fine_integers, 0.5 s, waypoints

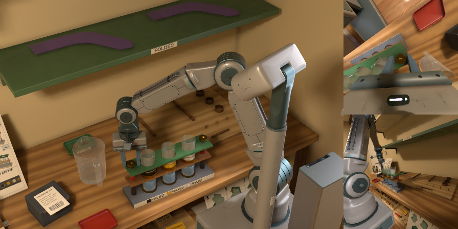R 387 340 179, 0 0 -100, 43 90 0, 37. Base. Camera -764 872 1328, 68 -41 -60, -53 -85 -1
38696,34047,17902,6913,30593,-23,3706,0,0,0

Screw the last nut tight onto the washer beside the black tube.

38648,34001,17883,-4798,30991,-10,3706,0,0,5
